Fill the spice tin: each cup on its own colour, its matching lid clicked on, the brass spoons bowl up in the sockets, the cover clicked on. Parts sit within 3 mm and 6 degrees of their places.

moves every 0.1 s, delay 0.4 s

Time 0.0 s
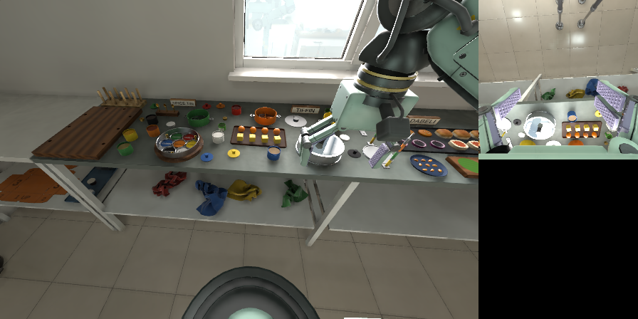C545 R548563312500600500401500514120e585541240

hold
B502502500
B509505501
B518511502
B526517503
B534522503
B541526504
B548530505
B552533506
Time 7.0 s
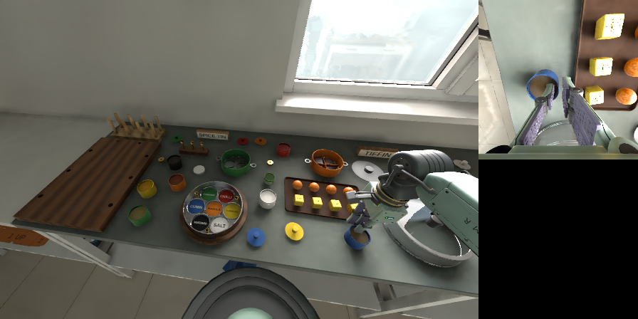C545 R588626310500600500513500599012e587558220

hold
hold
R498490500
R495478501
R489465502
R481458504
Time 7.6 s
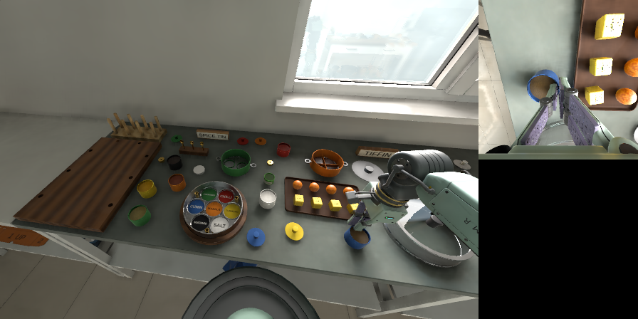C545 R588626310500600500513500599002e587558220

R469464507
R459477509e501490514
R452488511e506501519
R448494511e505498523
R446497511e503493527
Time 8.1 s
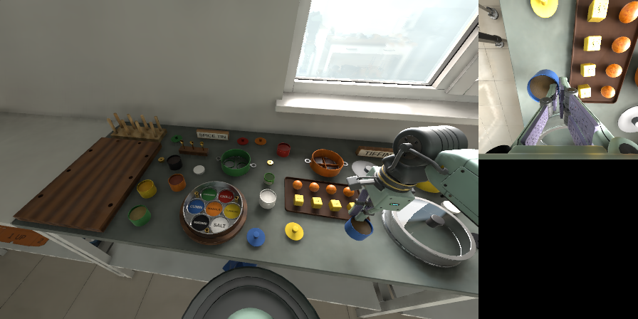C545 R579609312500600500513499599003e585549222

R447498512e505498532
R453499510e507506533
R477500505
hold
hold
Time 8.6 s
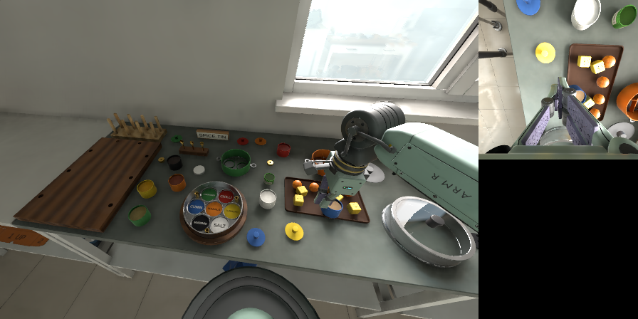C545 R552605318501600500513500599000e587547235

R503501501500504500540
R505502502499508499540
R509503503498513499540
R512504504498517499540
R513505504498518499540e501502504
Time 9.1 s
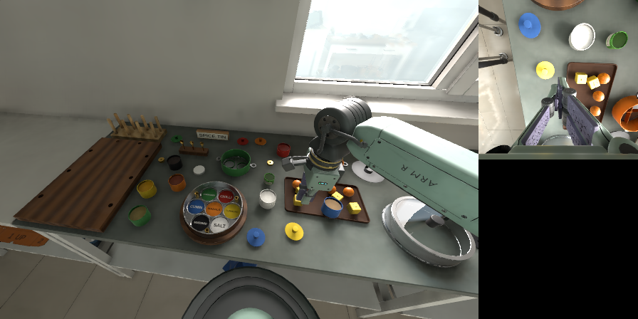C545 R546605319500600500515500599000e588548239

R513505504498518498540e505511506
R513505504498517498540e504509506
R512505504498517499533e500500504
R511504504499517499500
R511504504499517499500
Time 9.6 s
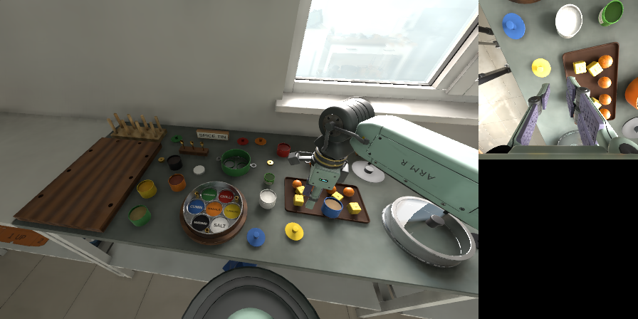C545 R552607321502600496543503590039e588548241

R512504504498517498500
R512505504498517498500
R512505504498516499500
R512504504498517499500
R512504504499517499500e502505505
